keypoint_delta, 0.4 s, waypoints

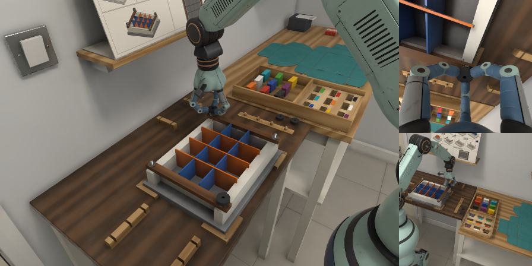R 33 467 715, 9 100 1, -65 5 75, 22, tips 0 -20 131, 16 9 131, -16 9 131. Base. Camera 554, -1 61 79, 100 2 0

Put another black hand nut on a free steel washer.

R505501509460501485526500474t500517488i480486484m522486482 B500500500
